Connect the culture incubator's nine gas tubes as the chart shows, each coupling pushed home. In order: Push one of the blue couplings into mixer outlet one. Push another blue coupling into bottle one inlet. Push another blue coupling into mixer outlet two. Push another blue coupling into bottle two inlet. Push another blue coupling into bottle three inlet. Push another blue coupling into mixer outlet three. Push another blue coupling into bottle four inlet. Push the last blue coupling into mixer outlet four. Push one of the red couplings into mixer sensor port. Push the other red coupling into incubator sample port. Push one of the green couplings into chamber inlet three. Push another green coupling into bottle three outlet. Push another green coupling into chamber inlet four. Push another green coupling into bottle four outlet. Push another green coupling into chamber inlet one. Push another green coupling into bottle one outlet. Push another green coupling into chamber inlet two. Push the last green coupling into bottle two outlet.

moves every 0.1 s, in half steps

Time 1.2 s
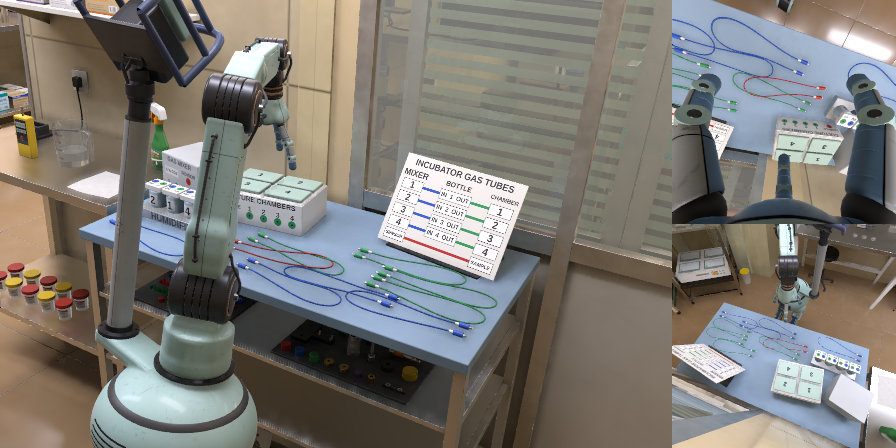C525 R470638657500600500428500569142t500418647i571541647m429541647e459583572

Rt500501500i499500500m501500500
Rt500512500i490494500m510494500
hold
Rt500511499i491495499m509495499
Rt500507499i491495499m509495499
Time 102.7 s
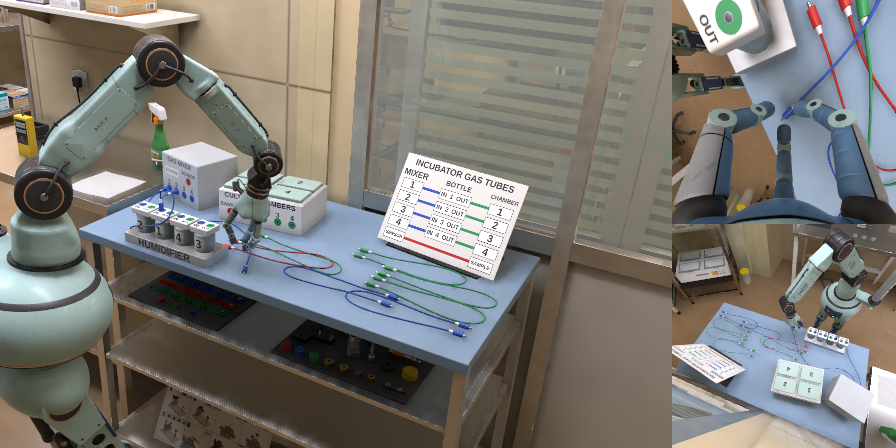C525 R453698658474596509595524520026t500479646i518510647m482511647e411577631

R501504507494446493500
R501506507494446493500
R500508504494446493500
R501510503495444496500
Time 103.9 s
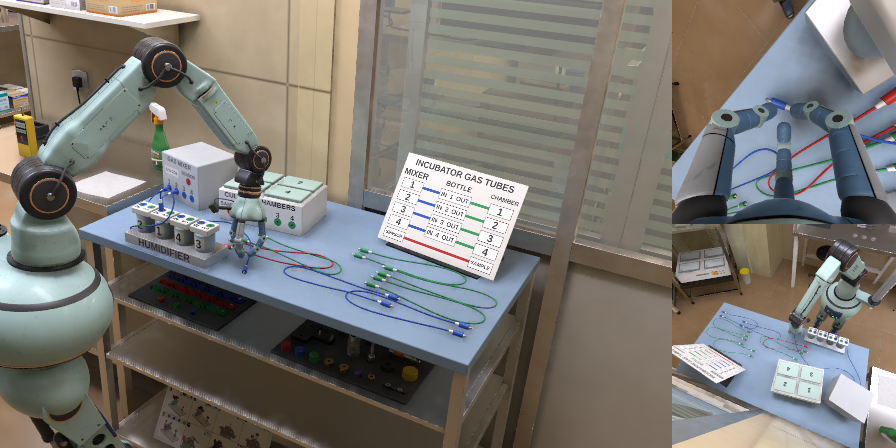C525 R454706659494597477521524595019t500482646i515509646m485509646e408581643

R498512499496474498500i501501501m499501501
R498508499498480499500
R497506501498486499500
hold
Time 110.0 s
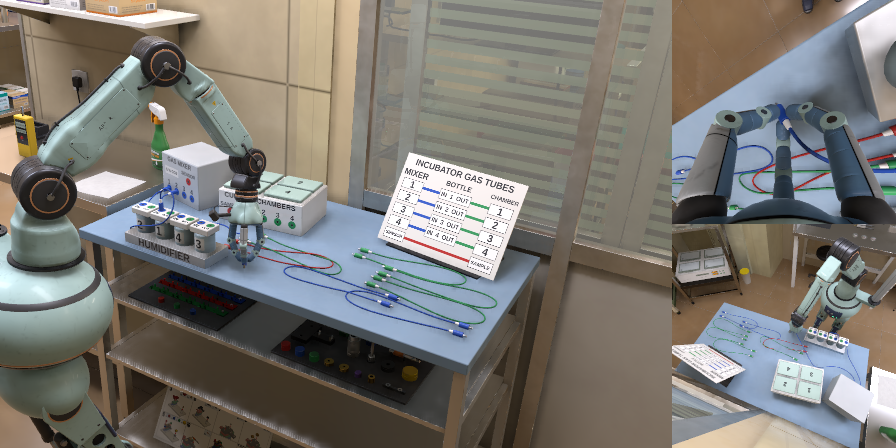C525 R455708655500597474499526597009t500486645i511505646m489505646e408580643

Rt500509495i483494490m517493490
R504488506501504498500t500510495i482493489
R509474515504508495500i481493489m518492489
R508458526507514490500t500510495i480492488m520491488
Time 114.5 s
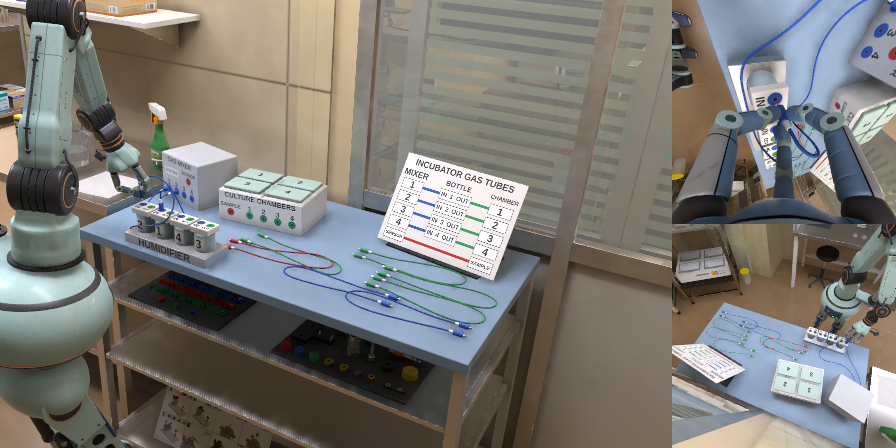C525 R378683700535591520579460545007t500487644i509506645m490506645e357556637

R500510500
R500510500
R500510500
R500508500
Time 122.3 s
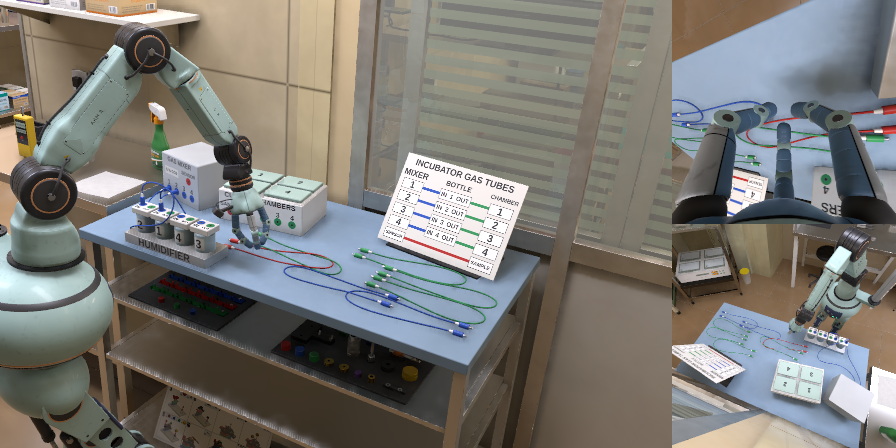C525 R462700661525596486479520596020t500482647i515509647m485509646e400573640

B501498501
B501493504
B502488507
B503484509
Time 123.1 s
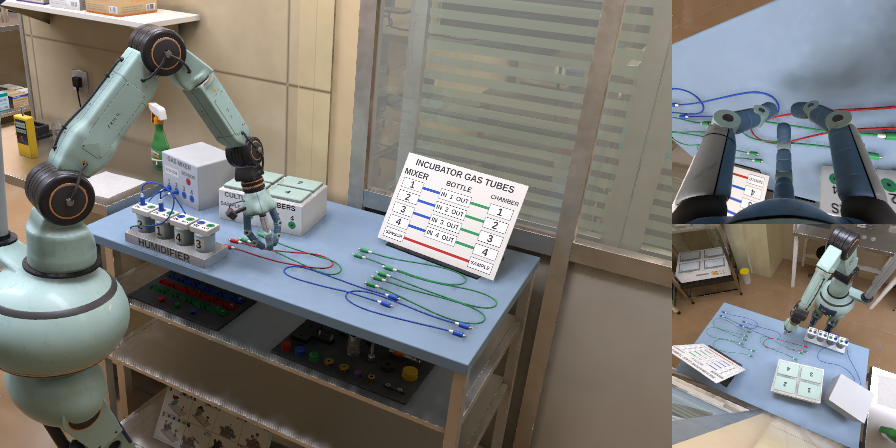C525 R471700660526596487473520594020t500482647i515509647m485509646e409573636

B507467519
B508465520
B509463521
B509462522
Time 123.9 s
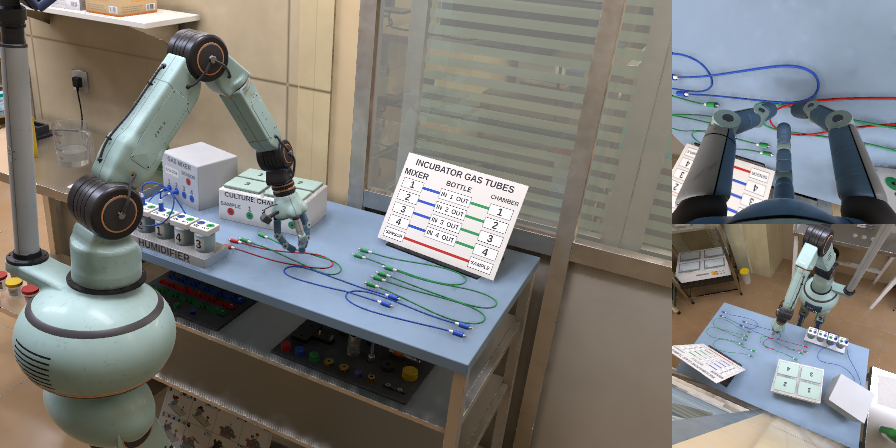C525 R492700658527596491462520590020t500482647i515509647m485509646e433573627

B507468518
B507470517
B506474515
B505477513
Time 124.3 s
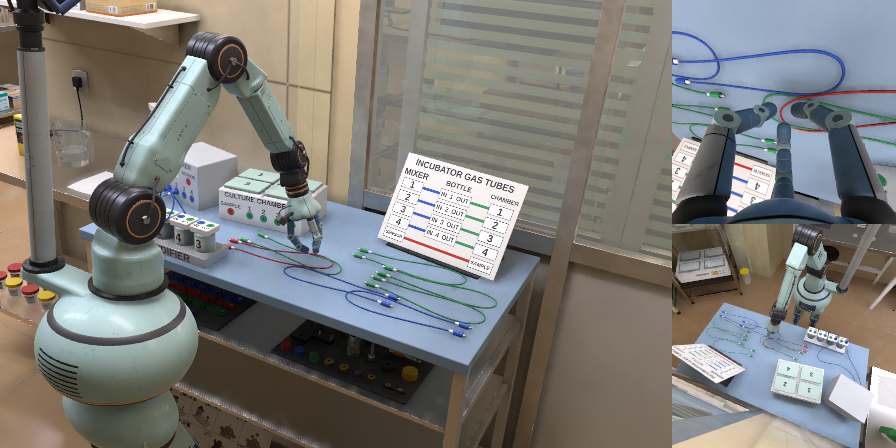C525 R500700658528596492457519588020t500482647i515509647m485509646e443573624

B504482511
B503486508
B502490506
B501495503
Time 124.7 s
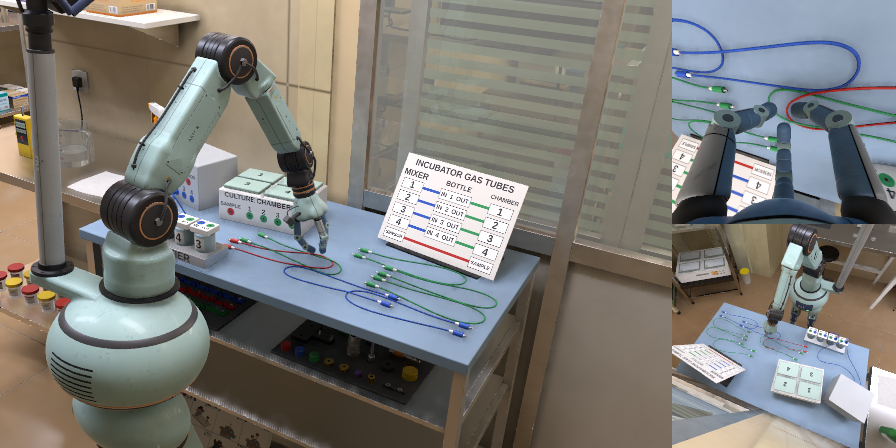C525 R503700659528596493455519587020t500482647i515509647m485509646e449573623

hold
hold
R505488491497496500500
R515478479496492502500
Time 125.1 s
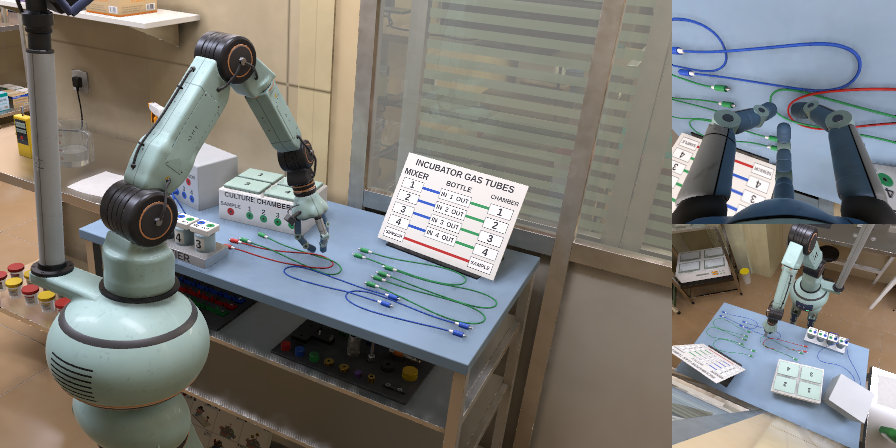C525 R504698657528596492453521586020t500482647i515509647m485509646e449572622

R529476462495486503500
R543478447492482504500
R561484429489480504500
R577492413486476504500
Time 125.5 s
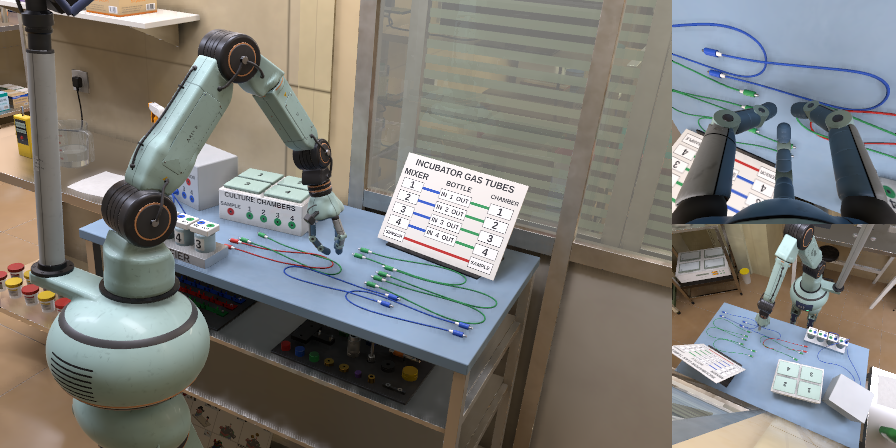C525 R515694644526596490441524577020t500482647i515509647m485509646e452570616

R584502406486474504500
R583512408488472505500
R572526422491472505500
R558540439491474505500
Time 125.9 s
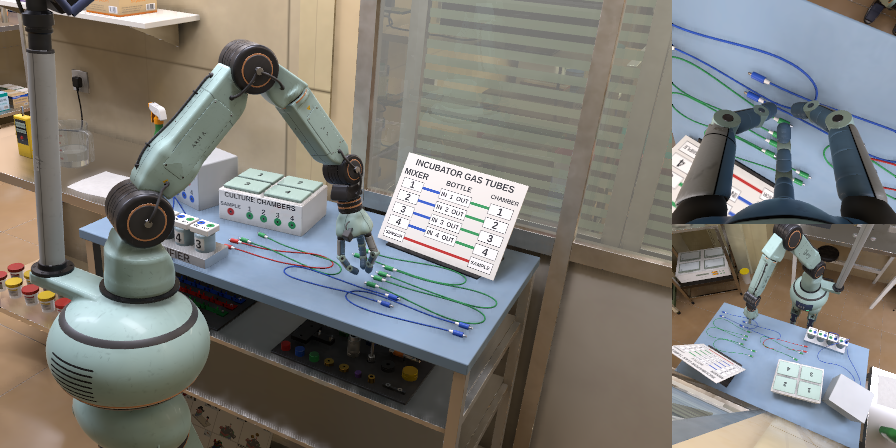C525 R532698626524596487426527561020t500482647i515509647m485509646e462574609

R543546460493478505500
R532548474495480503500
R521538484496484502500
R513524490497490503500
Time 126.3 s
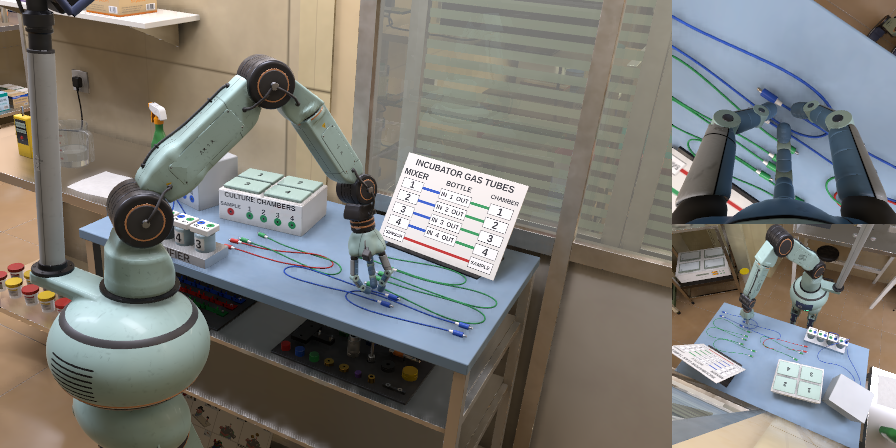C525 R538707620523597487417526550020t500482647i515509647m485509646e471581608

R505512494499496502500
hold
hold
hold
R503502500
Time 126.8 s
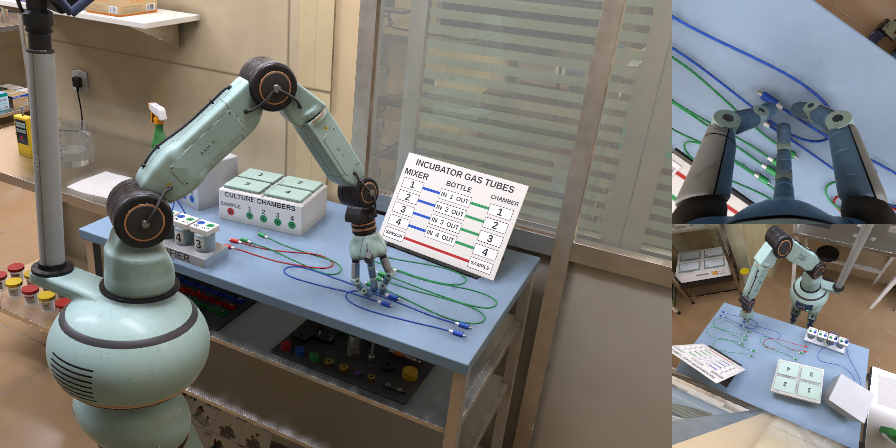C525 R539708620522597487416526548020t500482647i515509647m485509646e472582608

R506504499
R508506499
R510506498
R510506498500502500500
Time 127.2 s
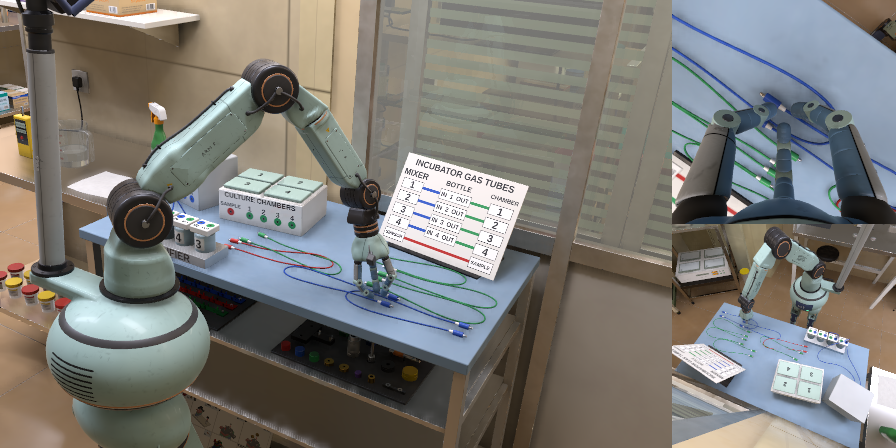C525 R540709619522597487417526549020t500482647i515509647m485509646e473583608

R510506498
R510506498
R510506498
R508506496
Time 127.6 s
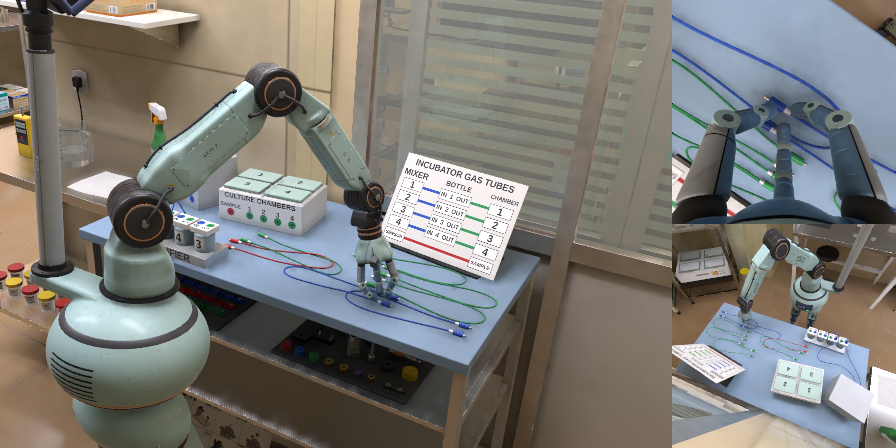C525 R542711619522597487417526549020t500482647i515509647m485509646e475585608

R508506496
R510506498500502500500
R510506498
R507506498
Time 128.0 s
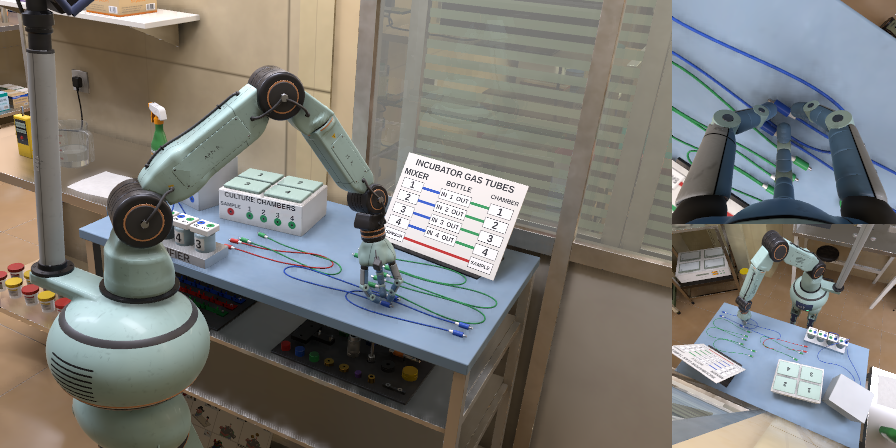C525 R544712618522597486417526550020t500482647i515509647m485509646e477586608

R501508498
R500508500
R499506502
R500506500
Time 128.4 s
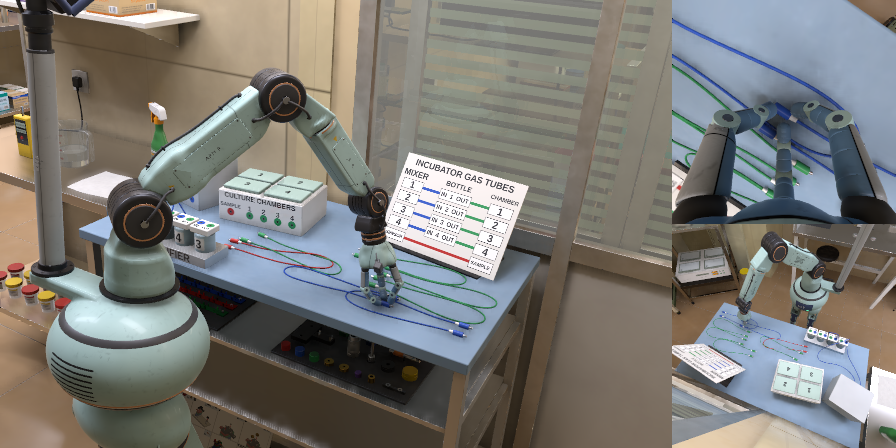C525 R544713618522597486417526550020t500482647i515509647m485509646e477587608

R500506500
R500508500
R500500500
hold
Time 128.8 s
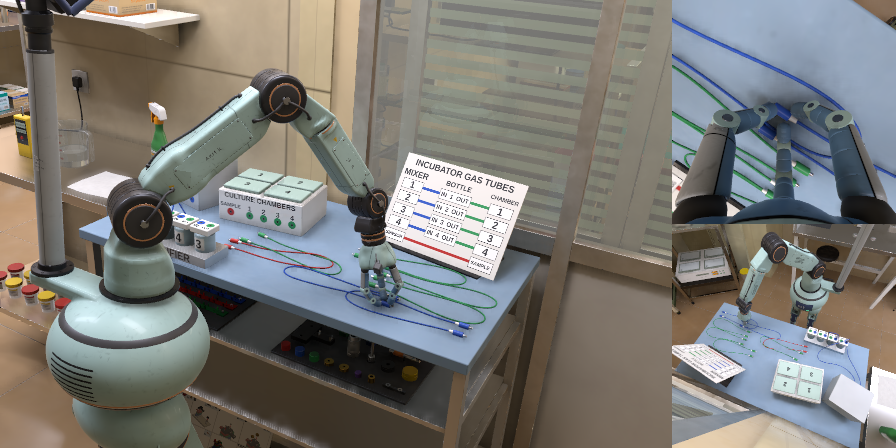C525 R545714618522597486417526550019t500482647i515509647m485509646e477588608

hold
hold
hold
hold
R500504500
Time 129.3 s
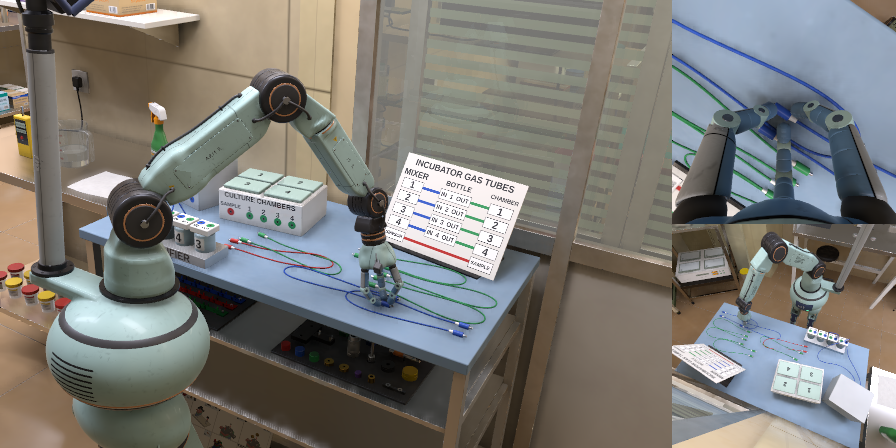C525 R544714618522597486417526550019t500482647i515509647m485509646e477588608

R500508500t500499500
hold
R501506498
hold
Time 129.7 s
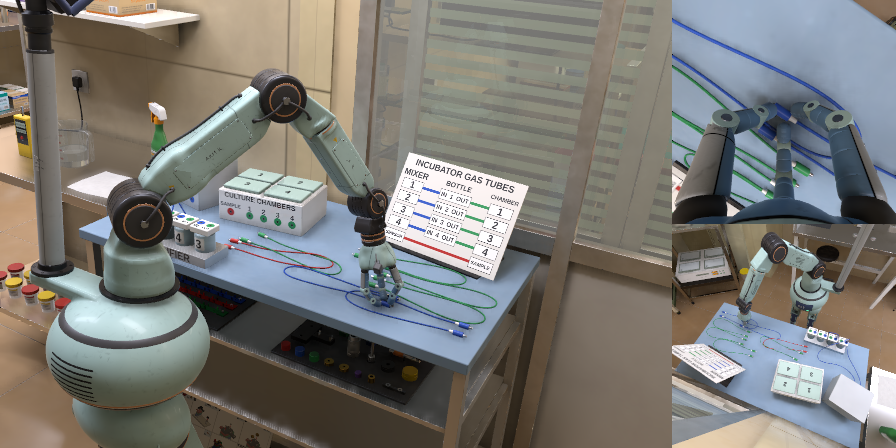C525 R545714618522596486417526550019t500482646i515509647m485509646e478588608

R504506498
R504506498t500499501
R503506497
hold
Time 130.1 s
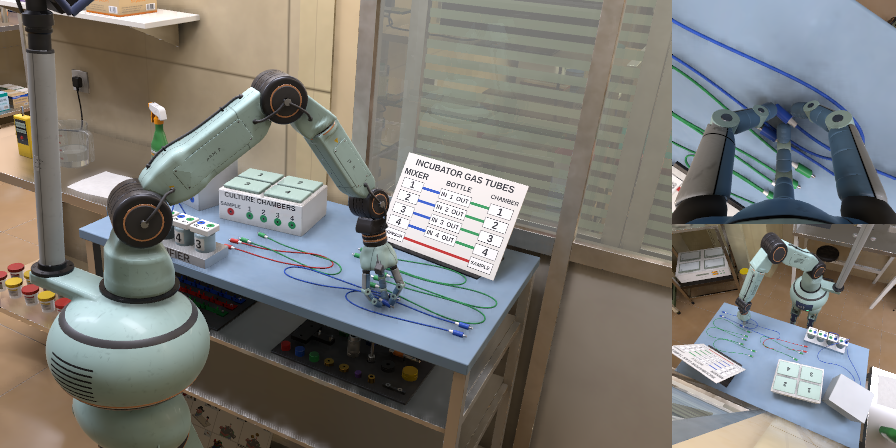C525 R545714618522597486417526550020t500482646i515509647m485509646e478588608

R501506498t500499501
hold
hold
hold
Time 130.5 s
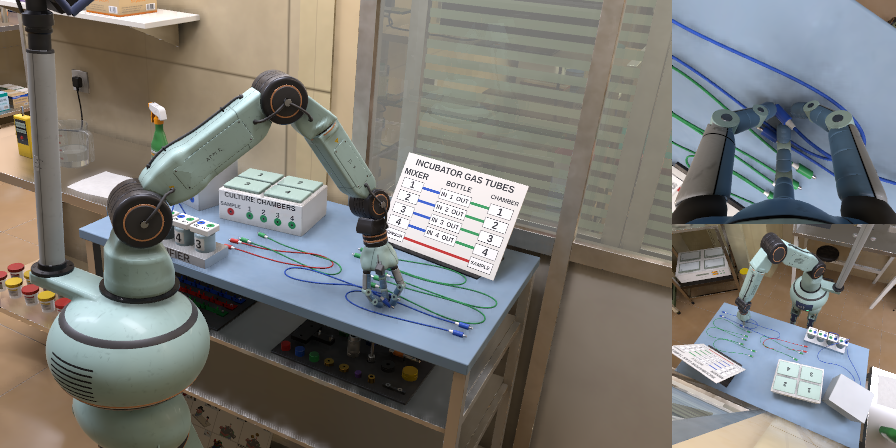C525 R546714618522596486417526550020t500481647i515509647m485509646e478588608

hold
Ri496498500m504498500
hold
Ri496497500
Ri495497500m504498500
Rt500501500i499499500m501500500
Rt500507497i493496496m507496496
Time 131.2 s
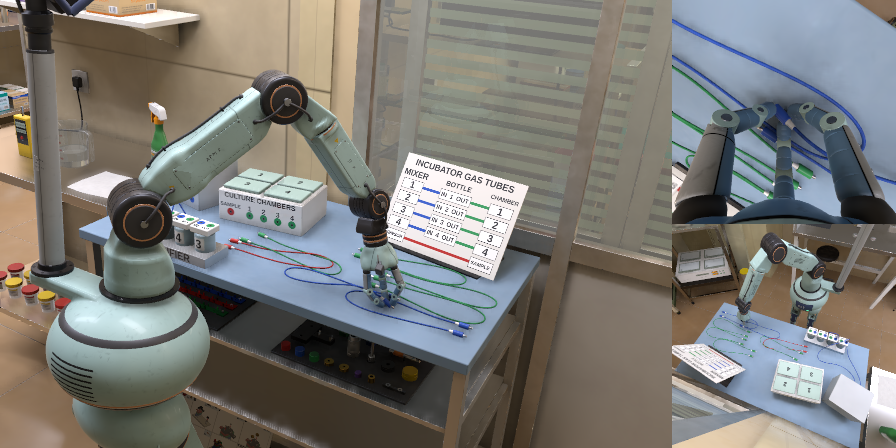C525 R546714618522596486417526550015t500481647i512507648m488507647e478588608

R498502499
R498494499
R500482500i492496495m507496496
R502468501t500506498i491496495m508495496
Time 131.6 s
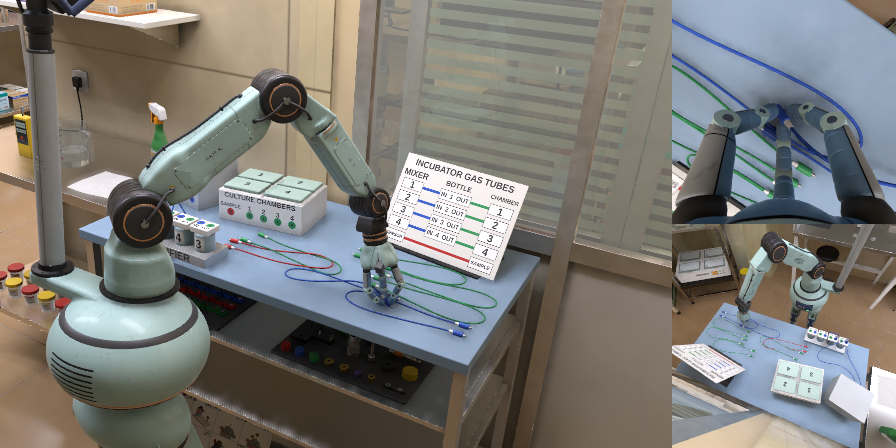C525 R545713618522597486417526550011t500485645i511505646m489506646e477587608

R502464501t500505498i490496495m509495495
Rt500506498i490496495m511495495
R500496500t500506497i489495494m512495494
R500500500t500507497i488495493m513494493
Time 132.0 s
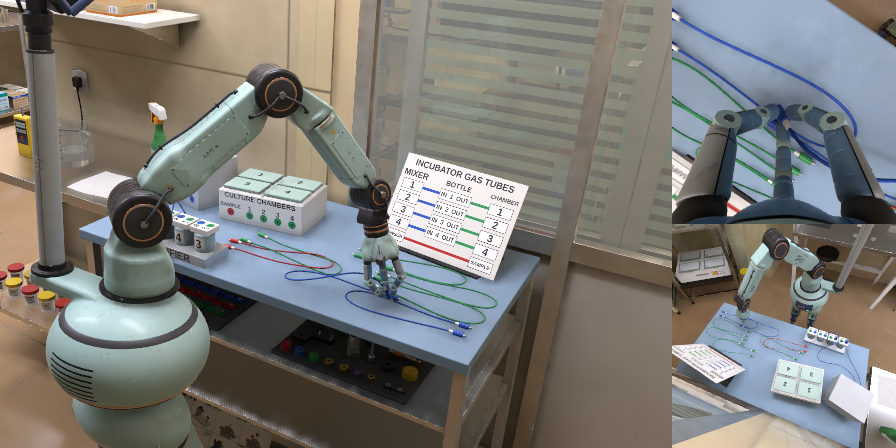C525 R546708618522597486417526550010t500485645i510505646m489505646e476585607

Rt500508496i486494492m514494492
R496496502501502498500i485494492
R492486504504508498500t500509496i484494491m516493491
R486474507505514497500t500510495i484493490m517492490
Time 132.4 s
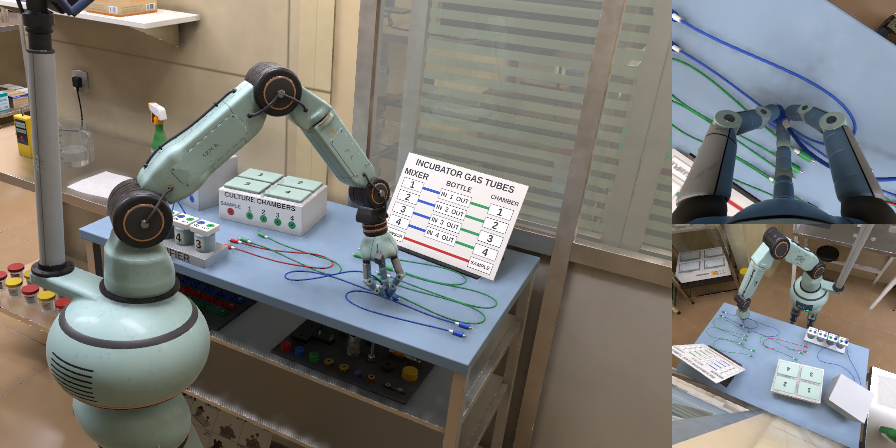C525 R545707618522597487419526552009t500486645i510505645m489505645e474583607

R478464511507520495500t500511495i483493490m518492489
R469456516508524494500t500511494i482492488m519491488
R454452522511530493500t500512494i481492488m520491487
R443452528512536495500i480491486m521490486
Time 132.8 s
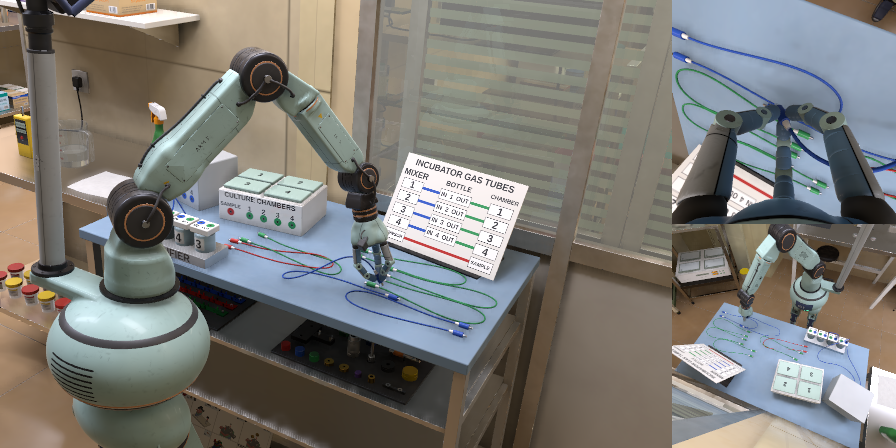C525 R538698622525596489431526568008t500486645i510505645m490505645e466575606

R435456532515538494500t500513493i479491486
R428464537515538494500t500514492i478491485m522489484
R423470540517538496500i477490485m523489484
R419476542517538495500t500515492i476490484m524489483
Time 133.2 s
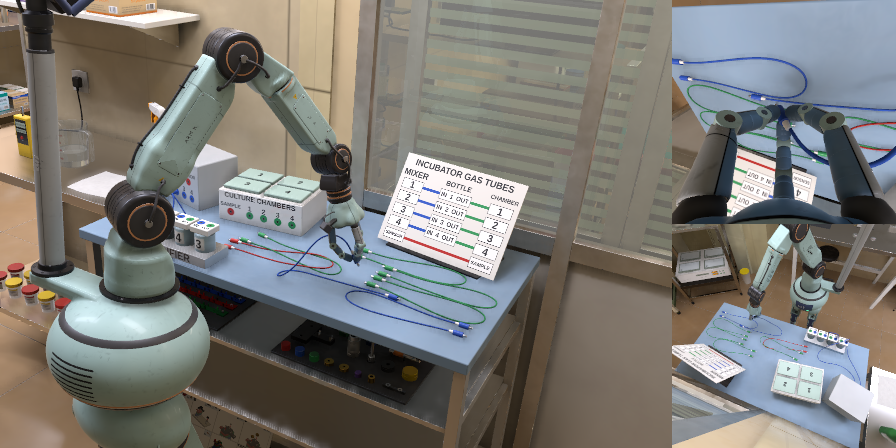C525 R523689630527596493455519587008t500487645i509505645m490505645e453566606

R417478541517538498500
R417482541517538498500
R417484541517536498500i475490483m525488482
R419484539517534498500
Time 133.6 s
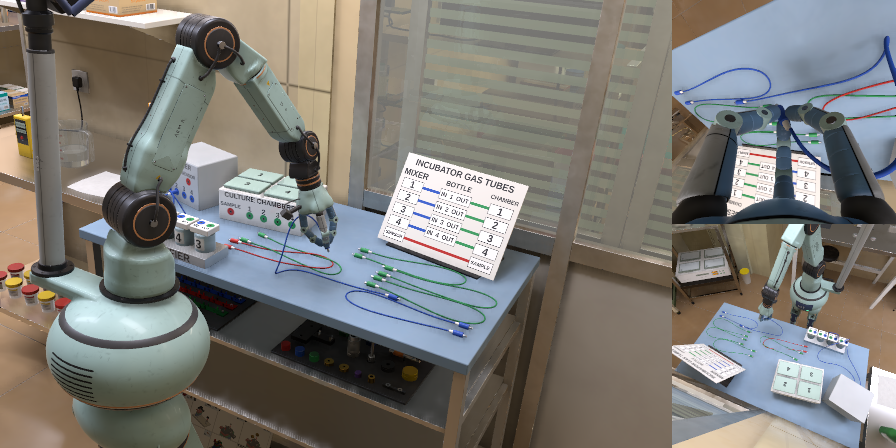C525 R504685639529596497481508598008t500487645i509505645m490505645e440560605

R421486536517534498500
R421488536518532500500
R424488536518530500500
R425488534517530501500
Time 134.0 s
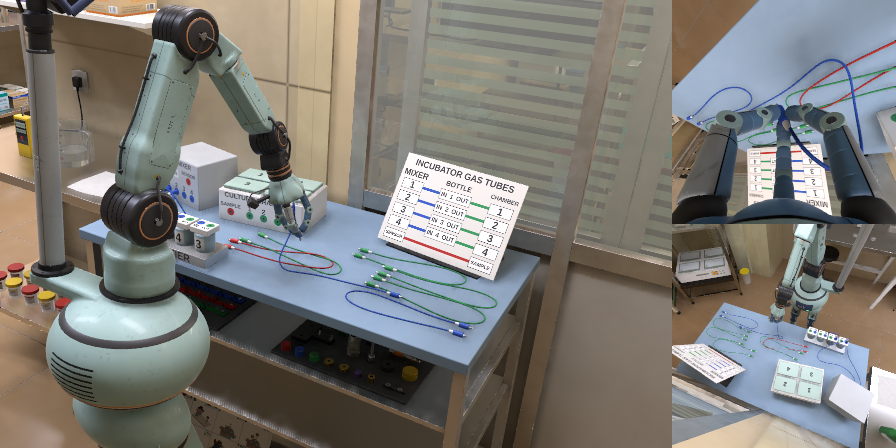C525 R487682647531595503506495600008t500487645i509505645m490505645e430557603

R427488533517530501500
R429488533517530501500
R429490533517530501500
R431492531517528501500
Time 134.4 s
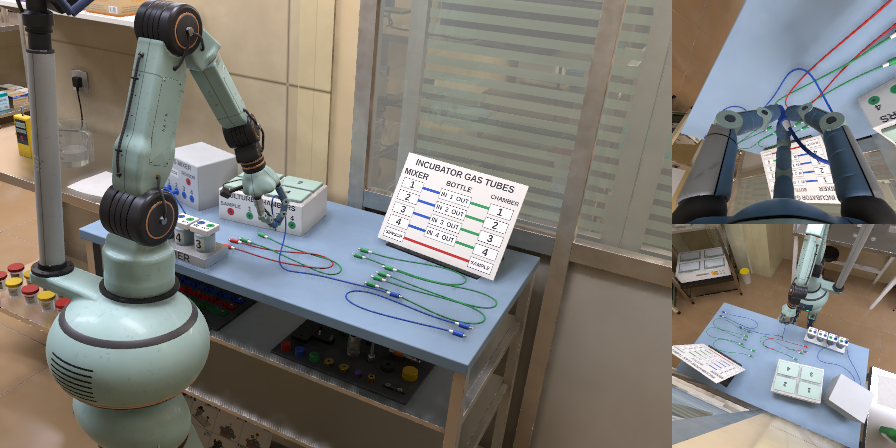C525 R472679654532594508527483595008t500487645i509505645m490505645e423554600

R432490530517528501500
R434490526516526503500i475491483m526489482
R434492526517526504500
R436494528517526504500
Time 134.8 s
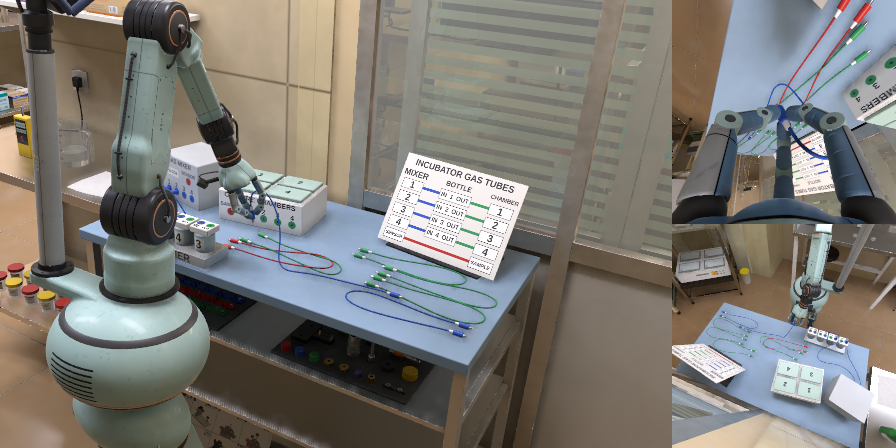C525 R457677660533593513546472584007t500487645i509506645m490506645e418553598

R434494526516526503500
R436496525516526503500
R436498525519526502500
R440500523516524503500
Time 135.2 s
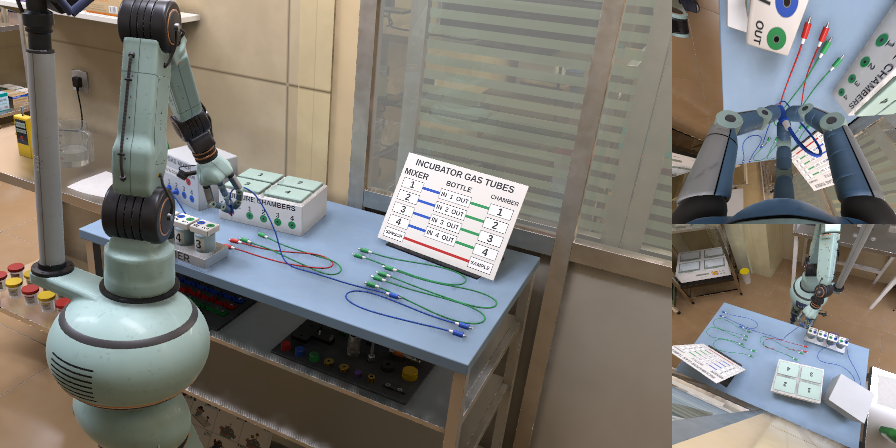C525 R443676666535592518562463569007t500487645i509506645m490506645e415553598

R440502523516524503500
R443504523516524503500
R449506518513520503500
R457506514512516502500
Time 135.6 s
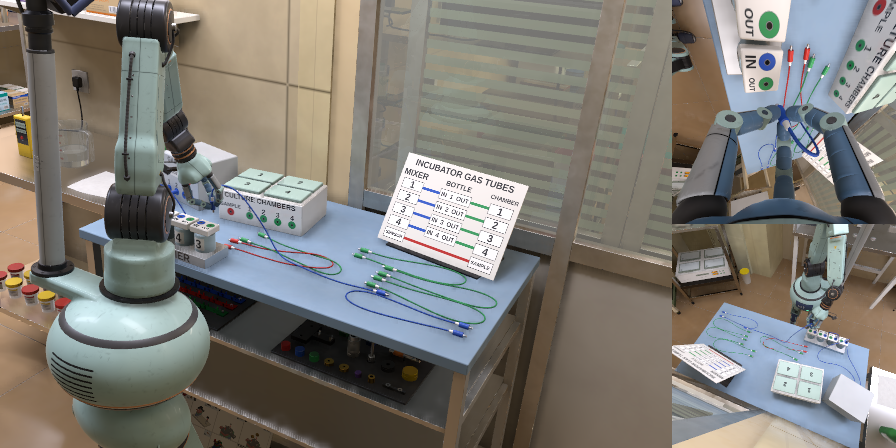C525 R431677670538590522573457553007t500487645i509506645m490506645e412554602

R466508511510514503500
R472508508509512502500m527489481
R481506508504508501500
R488504505503504503500
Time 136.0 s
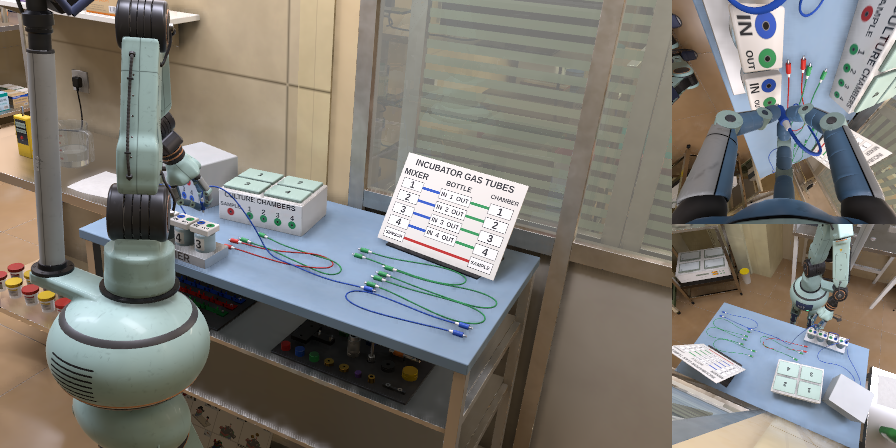C525 R424678673539589524578455544007t500487645i509506645m490506645e410555605

hold
hold
Rt500513493i474491482
R500504500
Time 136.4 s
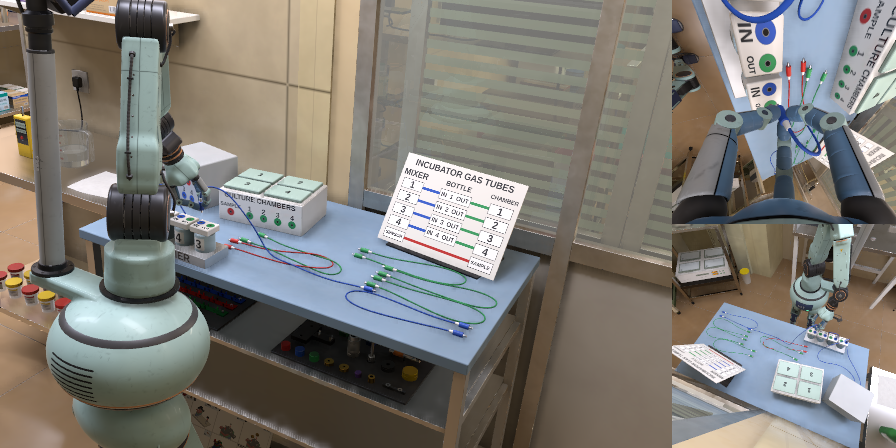C525 R424678673538589524578455543007t500487645i509506645m490506645e410555605

R499508502499500502500
R499510502497500503500
R499510502497500503500
R499510502497500503500
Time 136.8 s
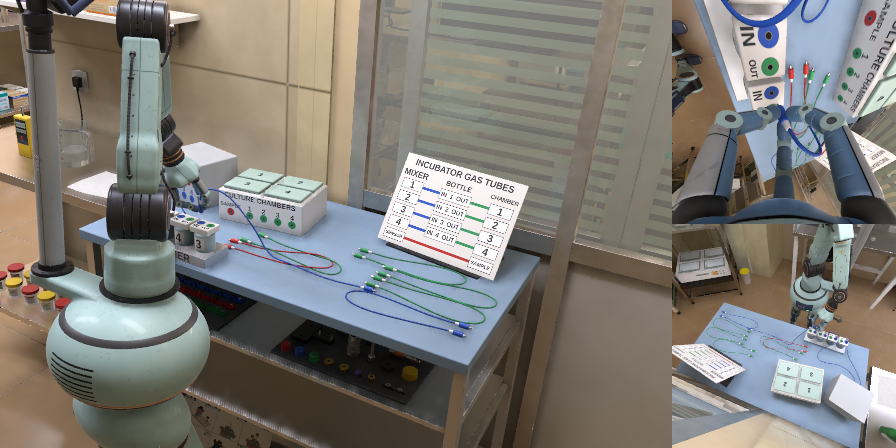C525 R423680673537590523579457544007t500487645i509506645m490506645e410555607

R499510502497500503500
R499510502497500503500
R499512502499500504500
R499512502499500504500
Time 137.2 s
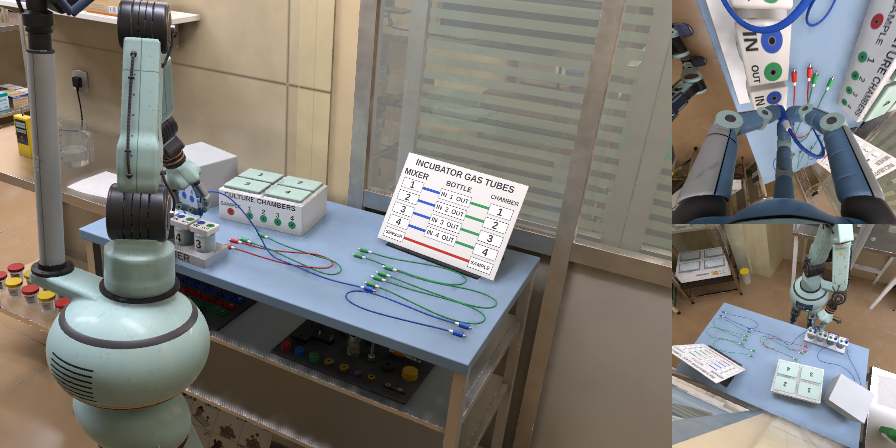C525 R423683673534592521580460544007t500487645i509506645m490506645e410556609

R499510502
R499510502
R500510500
R500510500
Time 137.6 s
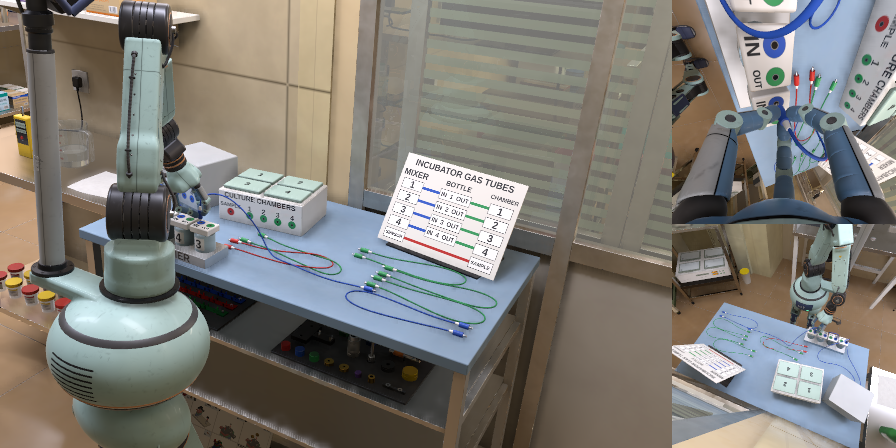C525 R423685674533592521580461545007t500487645i509506645m490506645e410557611

R500508500
R500506500
R502506501t500512494m527489480
R502508501
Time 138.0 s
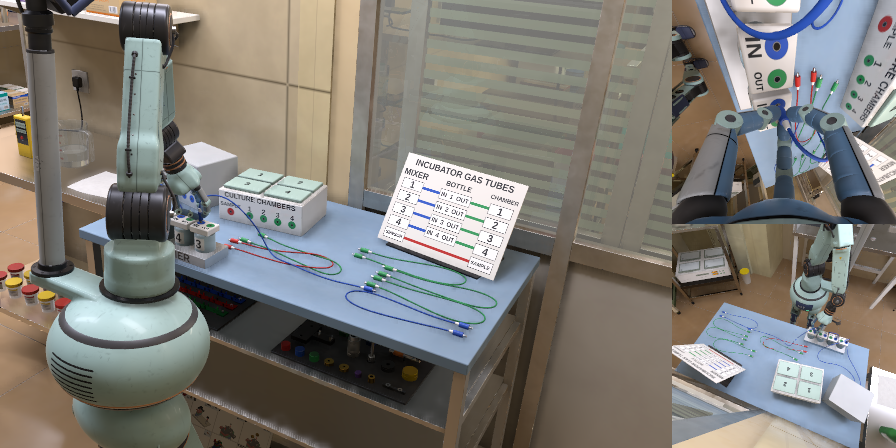C525 R423686674533592521580461545007t500487644i509507645m490506645e410557612

R502510501
R504512501i474490482m526490482
R504512501
R503512503
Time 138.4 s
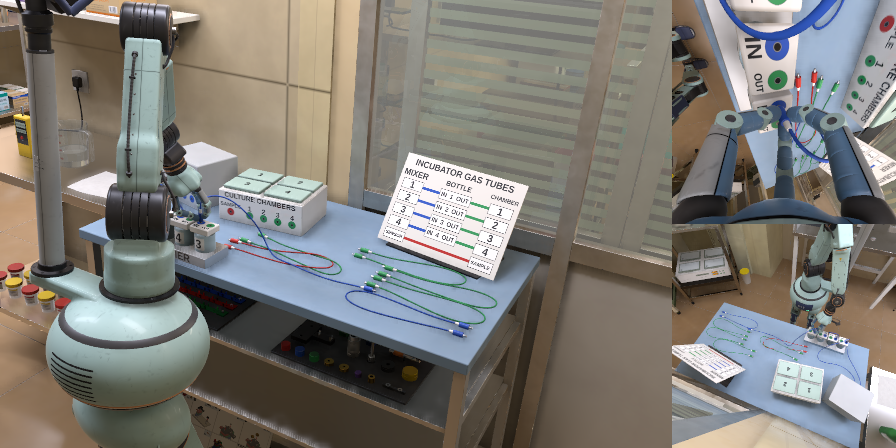C525 R423687674533592521580461544007t500488644i509507645m491507645e410558613

R503514503
R504516501
R503518500
R503520503t500514492i478485483m522485484
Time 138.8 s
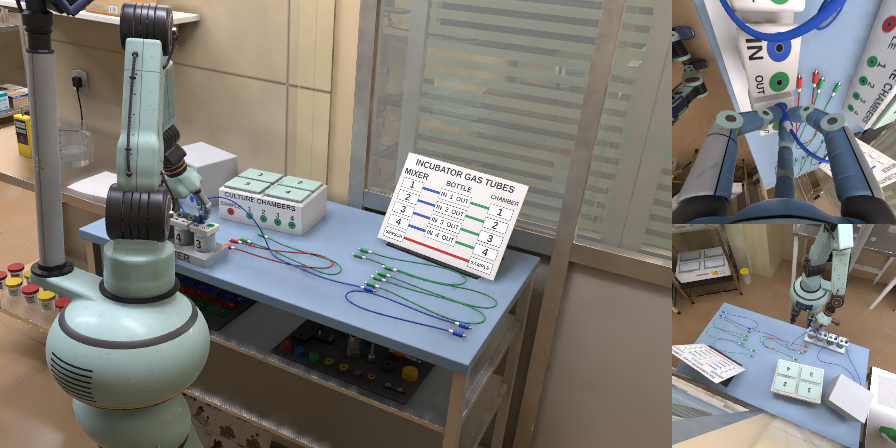C525 R423689674533592521581461544007t500489644i509508645m491508645e410558614

R503516503
R503518503
R503520503
hold
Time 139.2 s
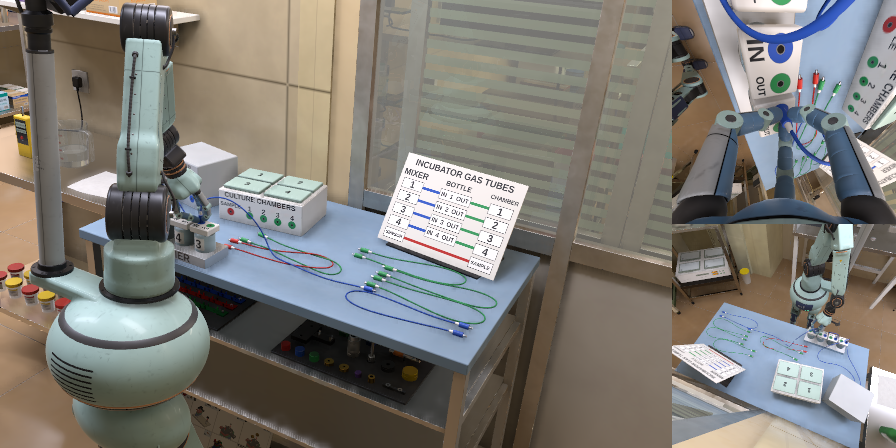C525 R423689674533592522580460544007t500490643i509508644m491508645e410558615

R502500504
R503500503
hold
hold
